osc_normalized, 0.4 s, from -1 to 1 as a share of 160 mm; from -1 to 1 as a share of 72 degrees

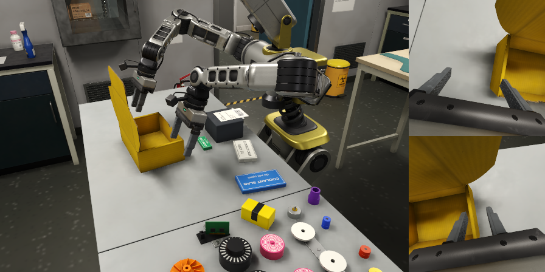R 537 -138 118, 39 6 -92, 16 -99 1, 40. L 455 166 112, 39 4 -92, 8 -100 -1, 104. Base. Camera 659 969 623, -28 -81 -51, -94 34 -2

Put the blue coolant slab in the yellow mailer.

[-0.081, -0.336, 0.027, -0.005, 0.061, 0.134, 0.27, -0.463, 0.317, -0.113, 0.003, 0.141, -0.048, -0.89, 0.000, 0.000, 0.000]
